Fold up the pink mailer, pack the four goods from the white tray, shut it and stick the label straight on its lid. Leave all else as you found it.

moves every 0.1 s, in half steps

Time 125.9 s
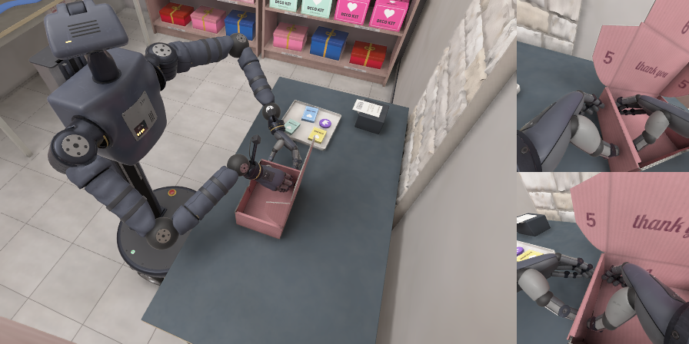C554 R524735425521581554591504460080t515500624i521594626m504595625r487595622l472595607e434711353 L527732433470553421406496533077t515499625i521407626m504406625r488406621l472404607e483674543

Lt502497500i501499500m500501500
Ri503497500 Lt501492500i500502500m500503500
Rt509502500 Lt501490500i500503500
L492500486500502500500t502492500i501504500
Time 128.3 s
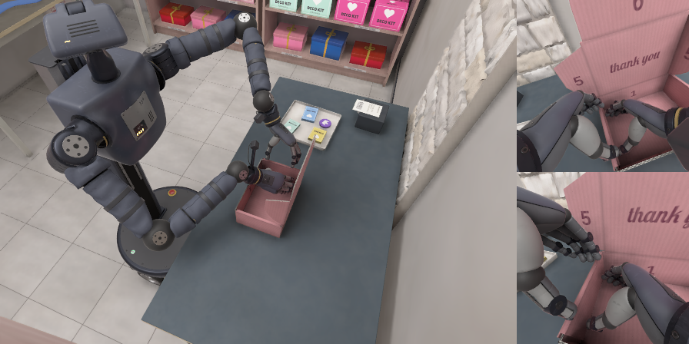C554 R525738425524576560592502460081t515499625i521595626m504595625r487595621l472595607e431714353 L525719430485591462405497532079t514500624i521406625m504406625r488406621l472404607e491647530

Rr498500501
Ri500499499
L501502502
hold
Ri500501500
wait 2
L510512503
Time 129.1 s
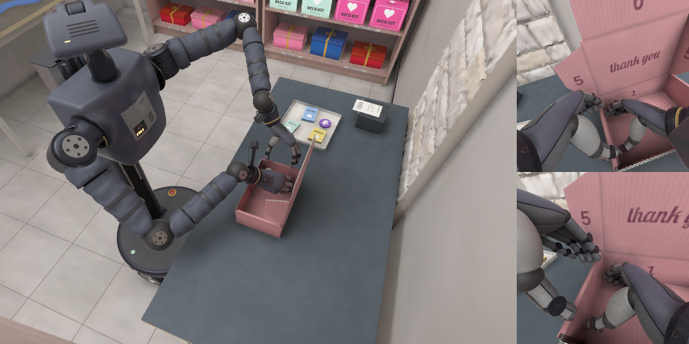C554 R525738425525576560592502460081t515499625i521595625m504595625r487595622l472595607e431714353 L525720430485591462405497533079t514500624i521406625m504406625r488406621l472404607e491647530

L517524503500502500500
L514526502
L506522501
L501526502m499496501
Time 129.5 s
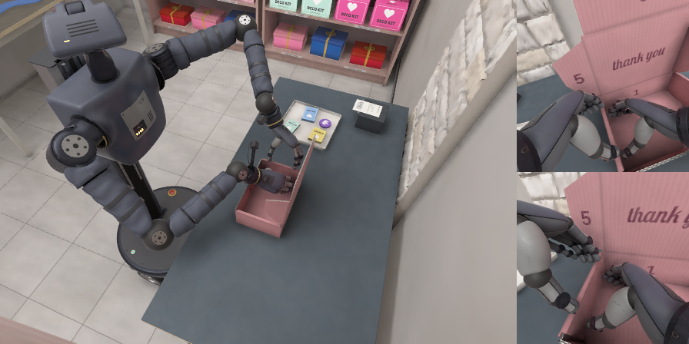C554 R524738425525576560592502460081t515499625i521595625m504595625r487596622l472595607e431714353 L527722431485591462406498533080t516501624i521406625m504406625r488406621l472404607e492649530

Rr498499501 L498530501t499500501
R500510497510498500500 L497536500m500500501
R501510494518498497500r498498501 L497540500t498499501m500501500
R502510496514500499500 Lt497499500i499499500m500501500
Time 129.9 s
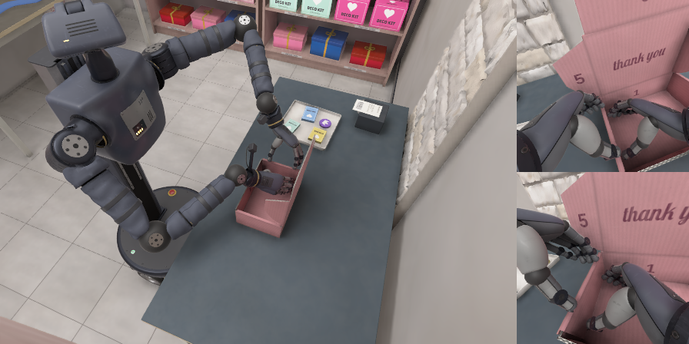C554 R524737425526571565592502461081t515499625i521595625m504595625r487596622l472595607e428716352 L527722431484591461406498534080t517502625i522407625m504406626r488406621l472404607e492650530

R503512498
Rr499497500 Lt496499500i499499500
R503512500 Li498498500
R502510496501498504500r499497500 L497538500t496494500i499504500m500504500r500505500l500504501
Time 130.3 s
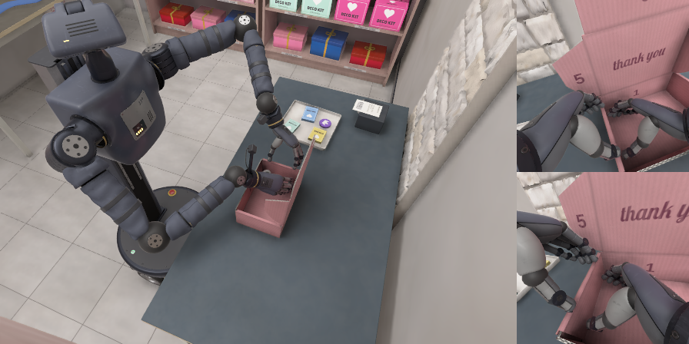C554 R524737425527571565592502460081t515499625i521595625m504595625r487596622l472595607e428716352 L527722431484591461406498534080t517501624i522406625m504406625r488406621l472404607e492650530

R495496479490494507500 L497526500t498494500m500505500l500504502
R487482458479490508500r498496501 L497510500i499505500m500505500r500505500l500502501
R483482446469488508500r500499500 L499494498t498493500i499507500m500504500r500504500l500503501
R480492448463484507500r501501500e511450457 L501480502501498504500t498493500m500503500e496480501
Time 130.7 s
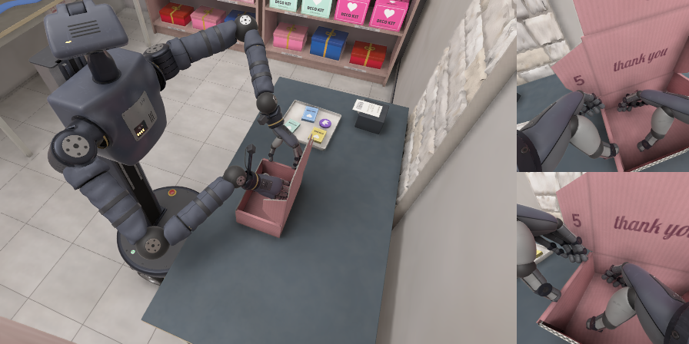C554 R521735416518583553595500467081t515499625i521595625m504595625r486593622l472595607e429711345 L527722431484591463406497533069t515496624i521411625m504412625r488412621l472410609e491649530

R478498452461482508500 L512466521498488521500t499498500i500501500m500501500
R478500452460484509500 L525460541496476540500t500483499i500508500m500505499
R479502454459484508500 L530462548495472548500t500498500i500502500m500501500
R480504452460484506500 L528466549495472551500t500501500
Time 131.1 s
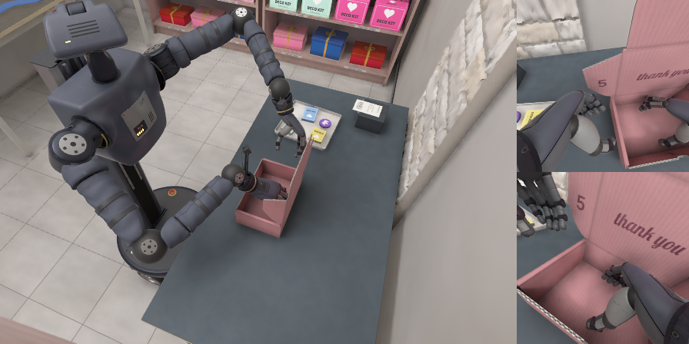C554 R516736404509596527598497480081t515499625i521595625m504595625r487594622l472595607e431701338 L532713439465582456406470517057t515487624i521416625m504415625r488413621l472411609e489644533

R481516457464484509500 L526466543496472552500
R483528466470486507500 L524468537496474552500m500499500
R489528478482492503500 L523470528495474551500
R497524492 L525474521495472551500
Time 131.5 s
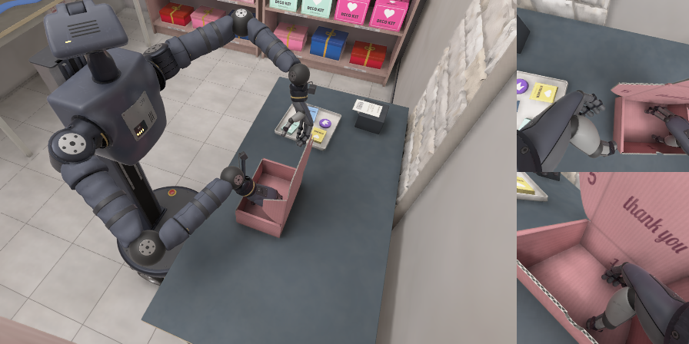C554 R513741397504599510599497489081t515499625i521595625m504595625r487594622l472595607e430698336 L536705446447563443423436501063t515492624i521414625m504414625r488413621l472411609e489646534

R500522500 L525476514495472551500
R500524500 L524476510496472550500
R498526501e498504501 L525478504496472550500e519504464
R497526500t501502500 L526478498495474551500e520504459
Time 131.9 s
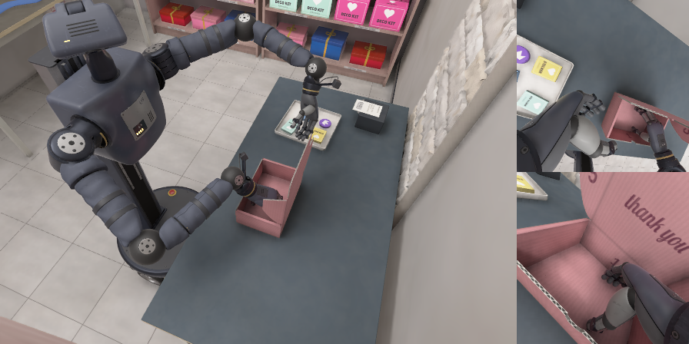C554 R513741397504599510599497489082t514498624i521595625m504594625r487594622l472595607e431698336 L540700448441542431449414492063t515492624i521414625m504414625r488413621l472411609e492648528

Rt501503500 L525480494496474552500e520520459
L524478492497472551500e520536463
L524476492496472550500e518546467
Rt501504500 L523474491495472551500e515546467
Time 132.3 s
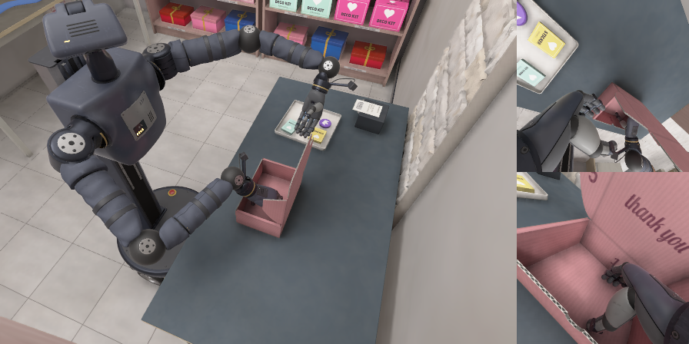C554 R513741397504599510599497489082t515498624i521595625m504594625r487594622l472595607e431697336 L546692446447514416492401488063t515492624i521414625m504414625r488413621l472411609e496654520

Rt501504501 L523472488495472551500e515536462
Rm501500501e491514501 L522470486495472551500e511530465
Rt501505501e490512500 L521468485495472551500e508528467
Re493508500 L519470486495476548500e507526473
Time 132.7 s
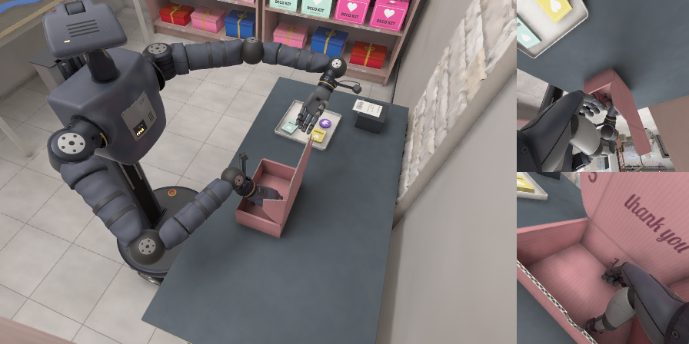C554 R513741397504599510599497489082t515498624i521595625m504594625r487594622l472595607e431698336 L551684443465493407532405495063t515492624i521414625m504414625r488413621l472411609e499661513

Rm500500502 L513482491497484530500e504518485
hold
Rt501506501 L504500499
hold
hold
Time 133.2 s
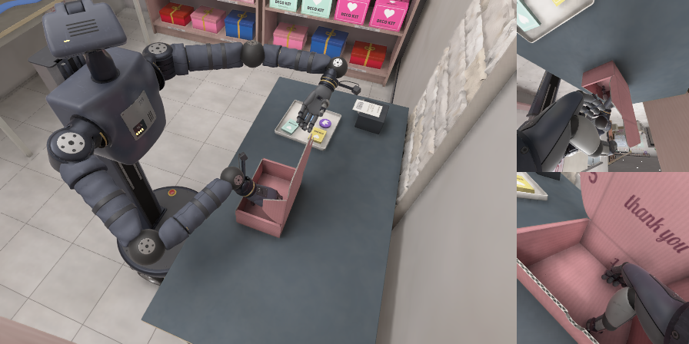C554 R513741397504599510599497489081t515498624i521595625m504594626r487594622l472595607e431697336 L552682442470489405540408498063t515492624i521414625m504414625r488413621l472411609e499663511

Rt501506501
Rt501507501 L506504498
hold
L505504496
hold
Rt501508501
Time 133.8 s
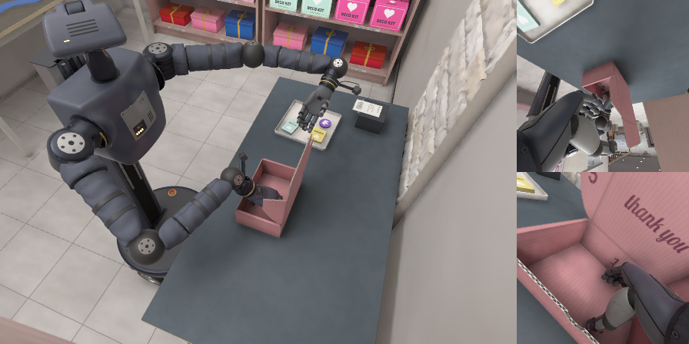C554 R513741397504599510599497489081t515498624i521595625m504594626r487594622l472595607e431697336 L552682442470489405540408498063t515492624i521414625m504414625r488413621l472411609e499663510

L504504499
Rm501500500 L500504480
L496504446
L487504421501502502500
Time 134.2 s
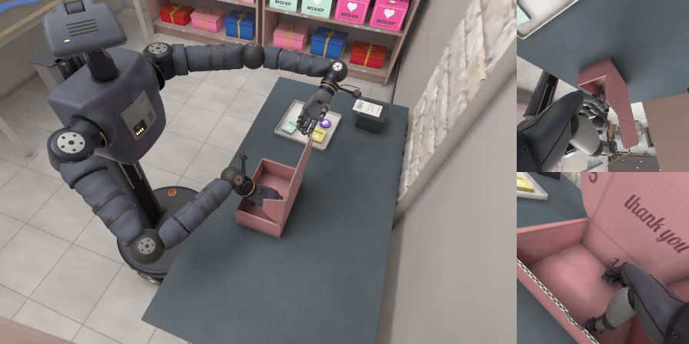C554 R513741397504599510599497489081t515498624i521595625m504595625r487594622l472595607e431697336 L550682435470489405540408498063t515492624i521414625m504414625r488413621l472411609e500664509

Rt501508502 L481504415
L476502419
Rt501509501m500500501 L474502423
L473504443498496494500
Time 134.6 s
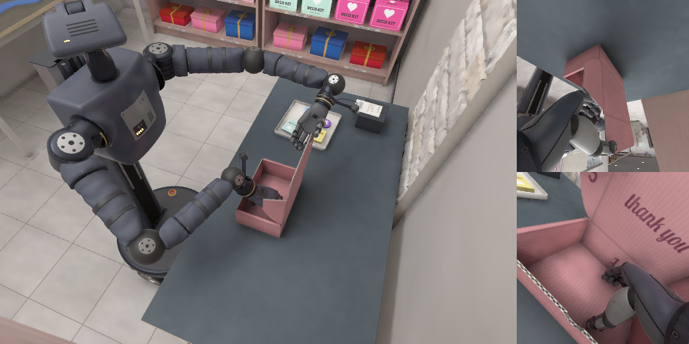C554 R513741397503599510599498489081t515499625i521595625m504595625r487594622l472595607e431697336 L544682417469490405540408497063t515492624i521414625m504414625r488413621l472411609e500665504

L474504477493488480500
L473504507492486471500
Rm500499501 L472506520492486469500
Rt501509501 L474508516493488466500
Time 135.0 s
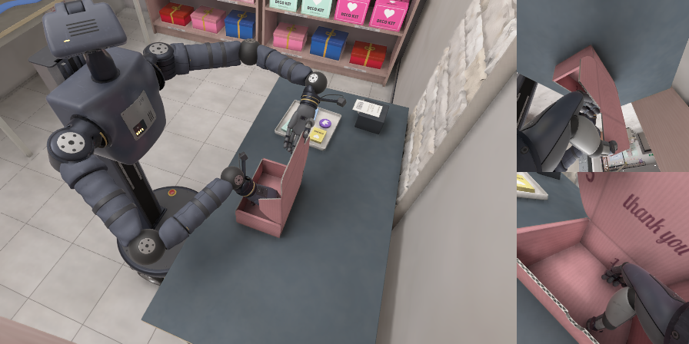C554 R513741397504599510599497489081t515499624i521595625m504595625r487594622l472595607e431697336 L538683418476490403522403505063t516492624i521414625m504414625r488413621l472411609e497667520

L479510512493488466500
L485510511495488466500
L488510511495488466500t498500500
L491510511497488465500
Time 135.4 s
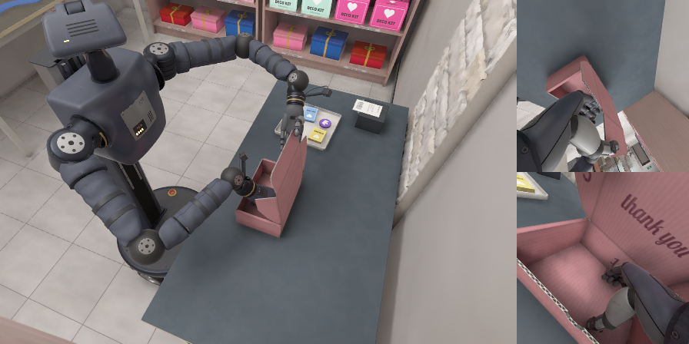C554 R513741397504599510599497489081t515499624i521595625m504595625r487594622l472595607e431697336 L533684420483491402493401510064t518494624i519414625m504414625r488413621l472411609e491668532

Rm500498501 L493512510498488467500t496499500i502499501
L497512510500486466500t494499500
L499514508501486464500
L499516508500486463500t492498500i503497500
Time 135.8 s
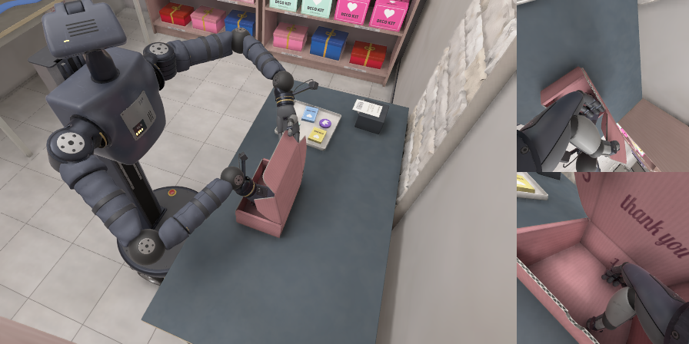C554 R513741397504599510599497489081t515499624i521595625m504595625r487594622l472595607e431697336 L531686422489494401470405509064t519494624i519416626m504414625r488413621l472411609e487667539

Rt501510500 L501516509499486464500i504497500
L503518508501486464500t491497500i504496500
Rm500497501 L503520508503488463500i505495500
Rt501510501 L505522506503488463500t492498499i505493499
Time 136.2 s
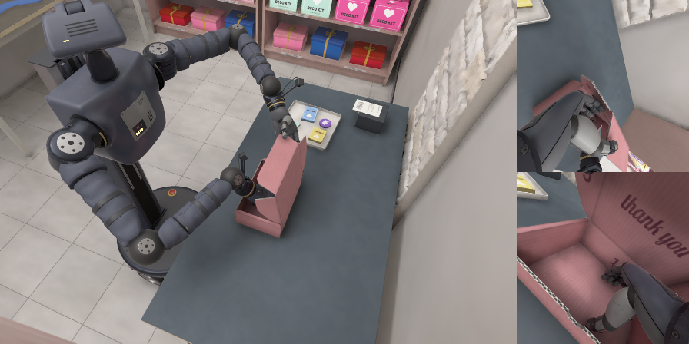C554 R512741397504599510599497489081t515499624i521595625m504596625r487594622l472595607e431697336 L530689424498496400443418504061t516492625i520418626m504414625r488413621l472411609e483666544

L506526505503488463500t492499499
Rm500496501 L513536501505492472500i504491499
L525552497505494489500t492500499i504490500e500548490
L533562491506494508500i503488500e509542479
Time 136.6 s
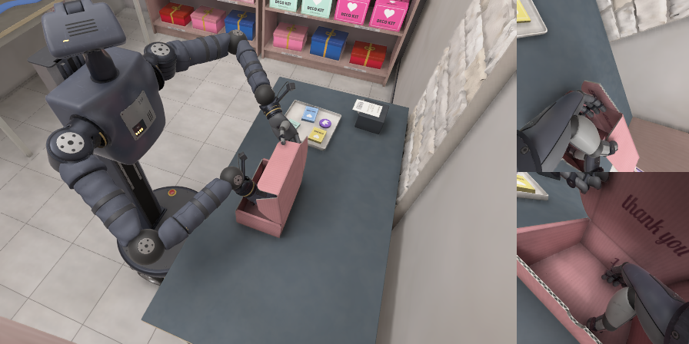C554 R512741397504599510599497489081t515499624i521595625m504596625r487594622l472595607e431697336 L532697424503499400432426499063t515494624i523418625m504414625r488413621l472411609e482672544

Rm500495501 L538564488505496524500t492499499i502487500e517518473
Rt502509502 L526540491i501489499
Rm501495501 L501504504502500496500t495495500
L485472521503502483500i500493499
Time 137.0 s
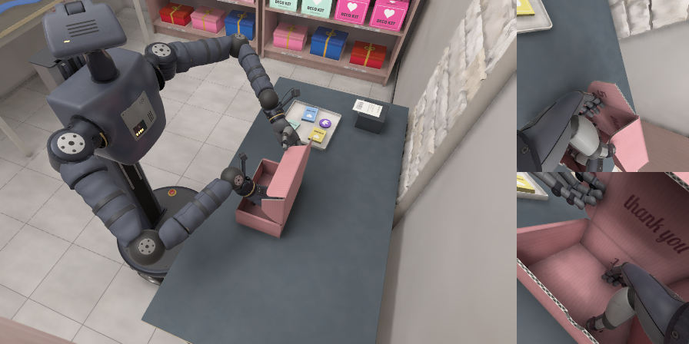C554 R513741397504599510599497489081t515498625i521595625m504594626r487594622l472595607e431697336 L534700424503500400436423498069t510495624i524407625m504414625r488413621l472411609e484674542

L485448533502506486500t499495500i499497500
Rt501511501 L498448546505510489500t501495500i498504501
L518464559512514489500t505499501i498507501
L523480552512514489500t505502501i499507501
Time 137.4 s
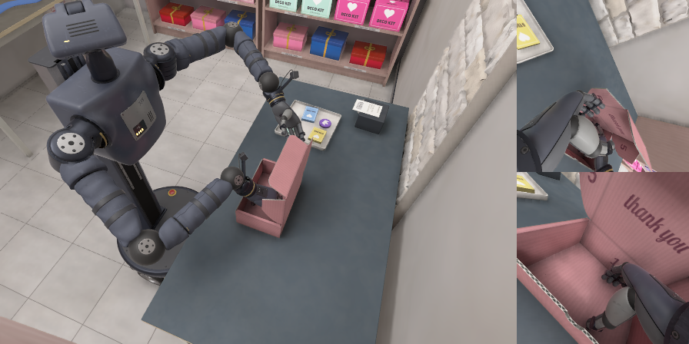C554 R513741397504599510599497489081t515499625i521595625m504595626r487594622l472595607e431697336 L534690435496506400429430499063t512491624i522411625m504414625r488413621l472411609e478667550

L516492526t504502500i499504500
hold
Lt501501500
Rt501511500
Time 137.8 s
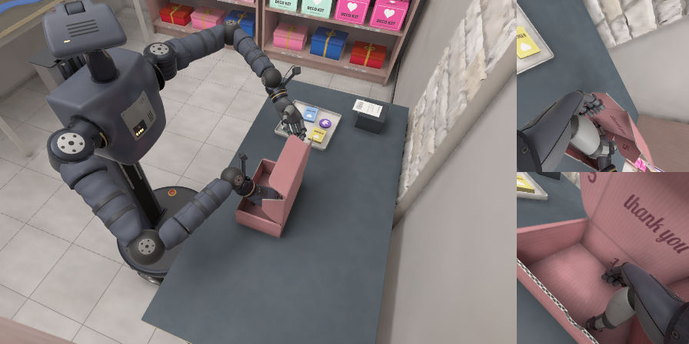C554 R513741397504599510599497489081t515499625i521595625m504595626r487594622l472595607e431697336 L534690437494507400428431500064t514493624i521414625m504414625r488413621l472411609e476666552

Rm500496500 L505508504501506494500
L509518516503516483500
Rm500495500 L512524523507520475500
Rt501512501 L513524525507522473500
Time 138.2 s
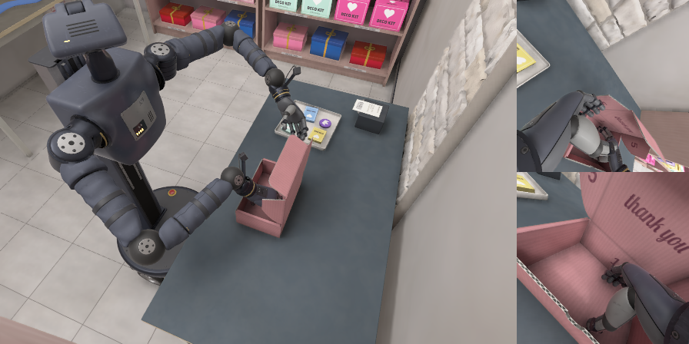C554 R513741397504599510599497489081t515498624i521595625m504595625r487594622l472595607e431697336 L535693441484512402419441506064t515493625i521414625m504414625r488413621l472411609e475667553

L512524523506524471500
Rm500495501 L513524525505522472500
L515524524506522471500
L518524522506524471500
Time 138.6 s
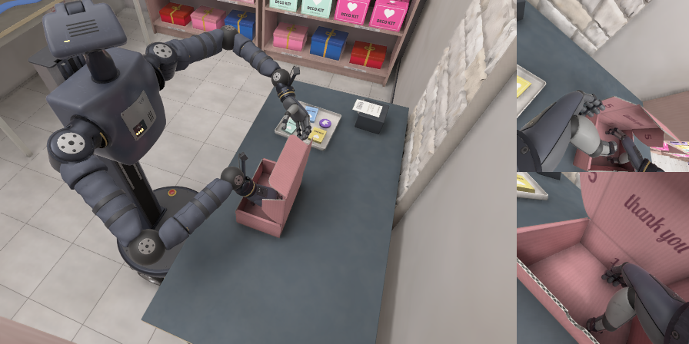C554 R513741397504599510599497489081t515499624i521595625m504595625r487594622l472595607e431697336 L537698446471521407411459519064t515493625i521414625m504414625r488413621l472411609e474672554

L521524515506524471500
Rt501513501m500494501 L524524510506522471500
Rt501513502 L529522506507522473500e518520477
L536520501507522473500e523518471
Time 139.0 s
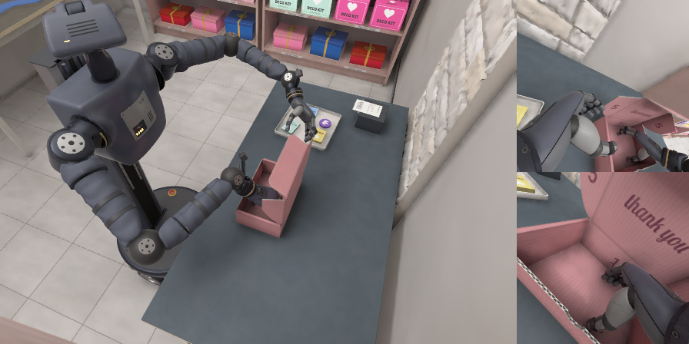C554 R513741397504599510599497489081t515499624i521595625m504595625r487594622l472595607e431697336 L541703449461533414408477533064t515493625i521414625m504414625r488413621l472411609e476678550

L539520496506522471500e527522463
L540520494507522473500e530522459
L541520492507522473500e532516455
L544518493506522471500
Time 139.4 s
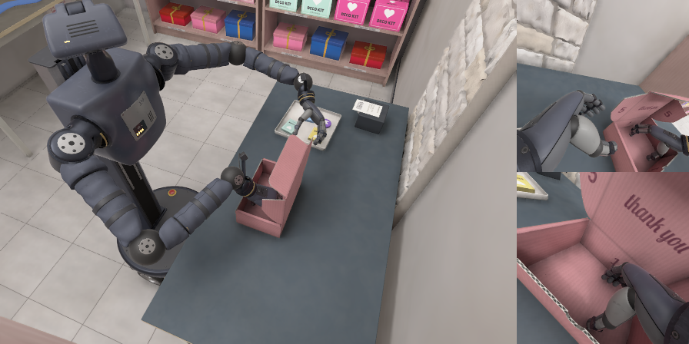C554 R513741397504599510599497489081t515499625i521595625m504595625r487594622l472595607e431697336 L548707449456544422412492546064t515493625i521414625m504414625r488413621l472411609e482682541

Rt502513501 L529514482505518479500
L503510463503508490500
Rm500494501 L487504451
L483502448
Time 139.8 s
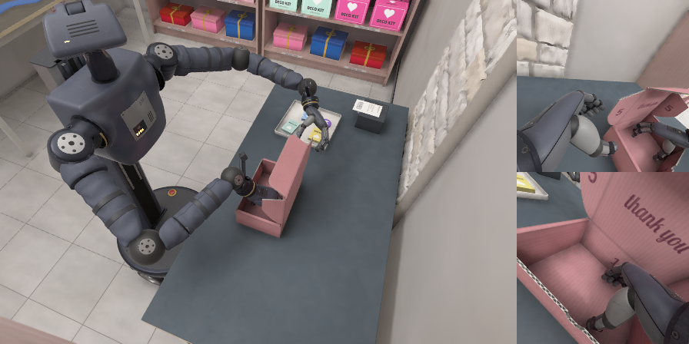C554 R513741397504599510599497489081t515499625i521595625m504595625r487594622l472595607e431697336 L549708441454550427415500553064t515493625i521414625m504414625r488413621l472411609e486684535

L475502466500502500500
L459504495500506500500
L448502513
Rt501513500 L442500512498502501500
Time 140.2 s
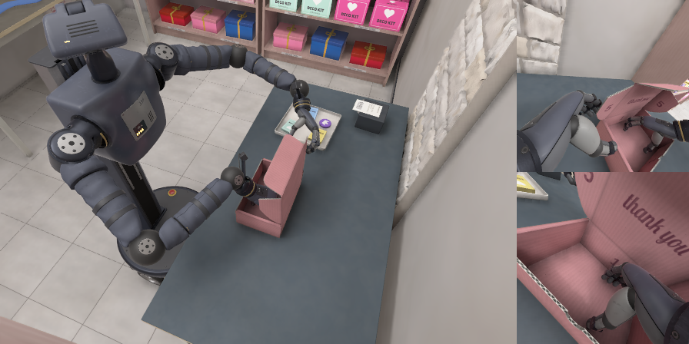C554 R513741397504599510599497489081t515499625i521595625m504595625r487594622l472595607e431697336 L539708440453550428416500555065t515493625i521412625m504413625r488413621l472411609e483684539

L442502498498500501500
L445502478501496502500i501503500e482480530
L452502461501488502500
Rt501510501 L461502446501480502500
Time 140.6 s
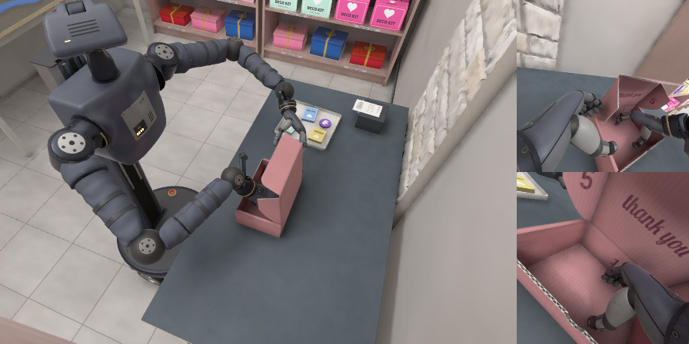C554 R513741397504599510599497489077t515503624i521595625m503594625r487594622l472595607e431697336 L529708437456550425414500550065t515493625i520412625m504413625r488413621l472411609e479680546

Rm501495500 L474502447500480500500i502504501
Rt501507501 L487502458500484500500
Rt501506501 L497502468500486500500
Rt501505501 L502502472500486500500
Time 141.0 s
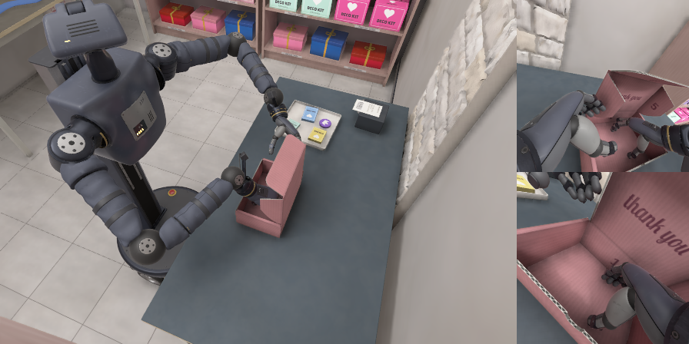C554 R513741397503599510599498489075t515504625i521595625m504592625r487594622l472595607e431697336 L526708427468550420407500537063t515493625i521416626m504414625r488413621l472411609e481675545

Rt501504501m500497500 L500504473501486502500
Rt501503501 L498504470501486502500i500499500
Rt501502501m500498501 L501502464500482500500i500498499
L506502461500476500500e498576474
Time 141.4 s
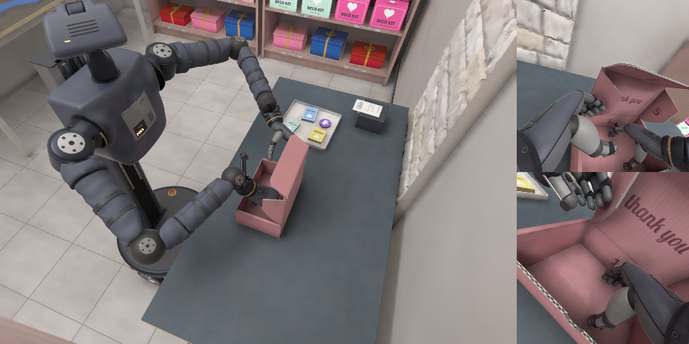C554 R513741397503599510599498489074t515504625i521595625m504592625r487594622l472595607e431697336 L525708421478550416403500525063t515493625i521416625m504414625r488413621l472411609e483677542

Rt501501500m500499501 L518502460500472500500i500497499e500578466
Rt501500500m500500501 L531502458500472500500i500497500
Rt501499499m500501500 L535502460500478500500i500496500
Rt501498499 L524502475500488500500
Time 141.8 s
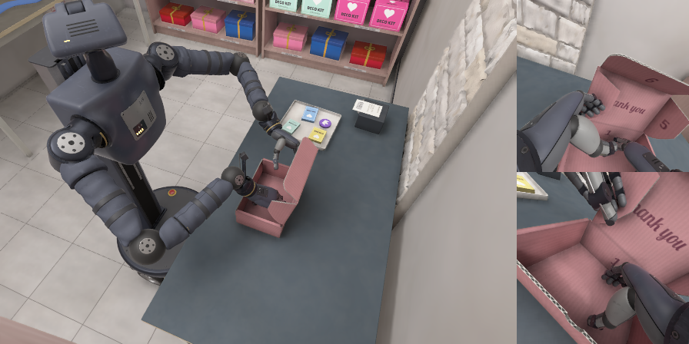C554 R513741397504599510599498489075t515503625i521595625m504591625r487594622l472595607e431697336 L531708413493550414400500507064t515493625i521413625m504415625r488413621l472411609e484690534

Rt501497500m500502500 L510504490
Li500500501
Rt501496500m500503500 Lm500498500
Rm500504501 L496502508500506500500t500507500i500493500m500490500r500493500l500494498
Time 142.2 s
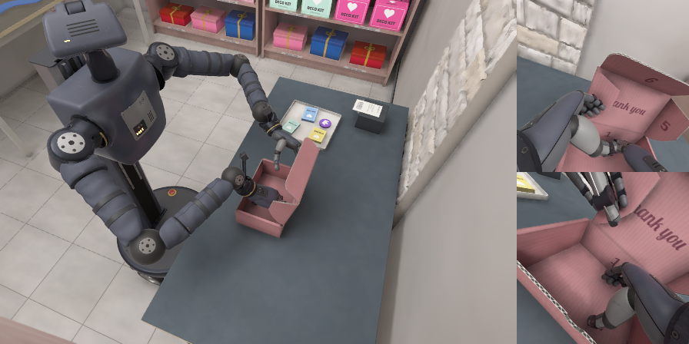C554 R513741397503599510599498489075t515503625i521595625m504592625r487594622l472595607e431697336 L531708413494550414400500507064t515493625i521413626m504414625r488413621l472411609e485691532

Rt501495500 L477504536500520500500t500515500i500482499m501479500r500485500l500488495
Rt500494500m500505501 L468504555500528500500t501518498i500477496m501476498r500481500l500488494
L482502550500524500500i499481495m500486499l500491495
Rt500493499m500505500 L497502534501520502500i499489495m500497500
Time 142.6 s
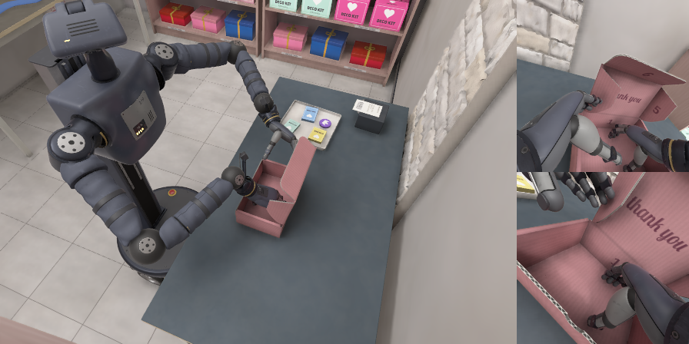C554 R513741397504599510599498489076t515503625i521595625m504594626r487594622l472595607e431697336 L525708423479550416403500524096t515511623i521392623m504391624r488394622l472397603e481682543

Rt501492499m500504500 L504504526501518502500l500499500e502436520
Rt501491499 L504502526500516500500i500495497m500503501e500444517
R494516499m499504500 L511500529500512500500i501496498l500500501e497466512
R494500502t500491498 L517500527501510502500i501497498l500499499
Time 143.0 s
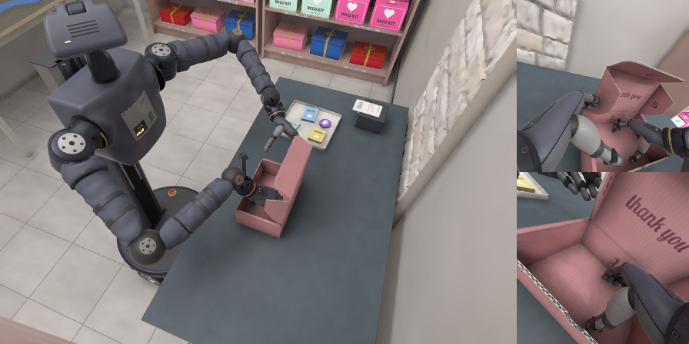C554 R513741397503599510599498489082t515498625i521595625m504596625r487594622l472595607e431697336 L525708429471550418406500533096t516512623i520391623m504394625r488393621l472397603e481671546

R498482501 L517502527501512502500i501499499
R501468502502502499500t499503500 L514502527500512500500i501502501
R500462503t500505501m500497500 L513500528499512498500i500502501
R498456504t500505501 L512496533499512498500
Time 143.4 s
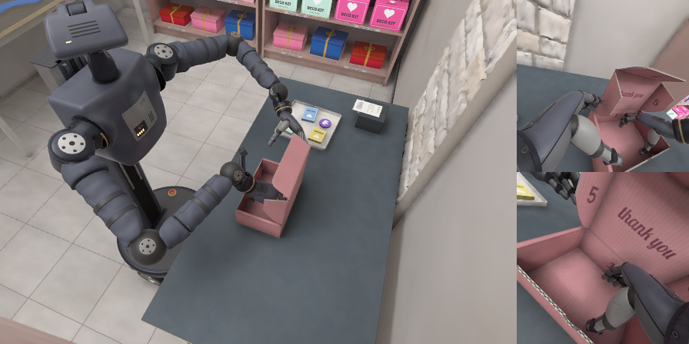C554 R513736398504599510599497488084t515497624i521595625m504597625r487594622l472595607e432696335 L529709435464550421409500541096t516512623i521394624m504394626r488393621l473399604e478676548

R497432502 L514492557
R488412504e516456491 L516486584503500500500
R458426513 L517486596513494498500
R426452517501500502500 L516488594523490494500
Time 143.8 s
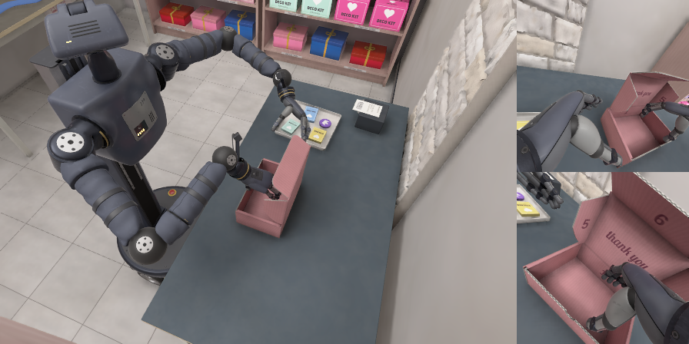C554 R506719400504599510599497488081t515499624i521595625m504595625r487594622l472595607e434689333 L533706454465555424409499541096t516512623i521394624m504394626r488393621l473399604e471674555

R416476486510500500500 L516494584533488491500
R423490447522502499500 L519498575539484492500
R437496420530504501500 L520498569540482491500
R452494409533508501500e375492430 L519498570542484490500
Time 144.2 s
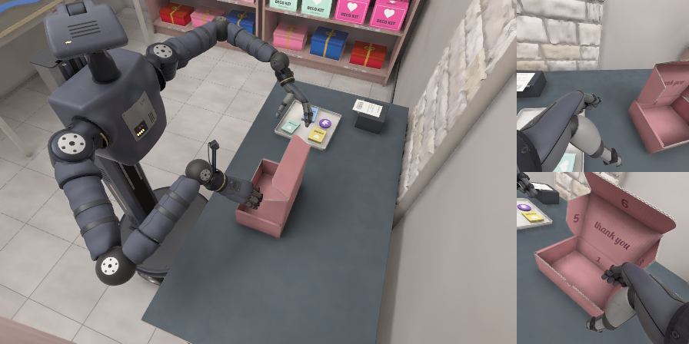C554 R492716391505597524599499486081t515499624i521595625m504595625r487594622l472595607e417690321 L537706469476574437405495530096t516512623i521394624m504394626r488393621l473399604e465667561

R475486422531518502500e402486450 L518500573542484490500
R495478442530530503500e442488475 L519502575540482491500
R510476459526538506500 L524504574540482491500
R514474465524540505500 L523502572540484491500
